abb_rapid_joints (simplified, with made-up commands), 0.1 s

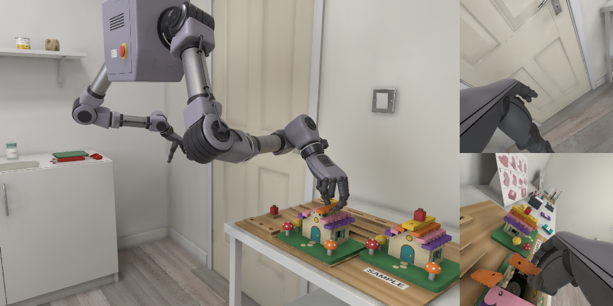R joints -20 33 111 -7 -97 104, 298 -523 927, 2 -3 -100, -7 -100 3, 17, tips 15 33 124, 22 64 125, 5 65 126, -12 43 56, -28 40 51. L joints -32 33 119 15 -48 21, 329 387 892, 0 1 -100, -100 0 0, 96, tips 15 12 123, 26 -105 124, 5 -106 125, -16 -106 122, -40 -102 103. Torso joints 575. Base. Camera -470 -1089 1237, 59 79 -18, 80 -60 1
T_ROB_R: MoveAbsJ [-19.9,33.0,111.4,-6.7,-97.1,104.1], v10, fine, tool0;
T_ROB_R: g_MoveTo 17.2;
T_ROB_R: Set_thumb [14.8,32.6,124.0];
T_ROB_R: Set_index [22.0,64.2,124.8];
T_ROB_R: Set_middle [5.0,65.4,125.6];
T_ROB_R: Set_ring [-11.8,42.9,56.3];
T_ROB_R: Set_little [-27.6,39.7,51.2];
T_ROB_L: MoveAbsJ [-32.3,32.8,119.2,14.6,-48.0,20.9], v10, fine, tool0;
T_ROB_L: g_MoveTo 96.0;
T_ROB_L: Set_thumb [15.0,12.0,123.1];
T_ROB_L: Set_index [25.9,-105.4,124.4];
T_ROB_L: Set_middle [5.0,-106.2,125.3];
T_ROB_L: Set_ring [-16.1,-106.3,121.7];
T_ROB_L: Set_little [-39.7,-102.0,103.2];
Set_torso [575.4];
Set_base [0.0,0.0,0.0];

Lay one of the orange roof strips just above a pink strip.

T_ROB_R: MoveAbsJ [-19.1,32.9,110.8,-5.9,-97.7,102.7], v40, fine, tool0;
T_ROB_R: g_MoveTo 2.5;
T_ROB_R: Set_thumb [15.7,39.4,122.1];
T_ROB_R: Set_index [22.1,60.2,124.0];
T_ROB_R: Set_middle [5.0,62.4,124.6];
T_ROB_R: Set_ring [-11.7,43.0,56.3];
T_ROB_R: Set_little [-27.2,38.9,51.8];
T_ROB_L: MoveAbsJ [-32.4,32.8,119.2,14.5,-48.0,20.9], v10, fine, tool0;
Set_base [0.1,0.0,0.0];
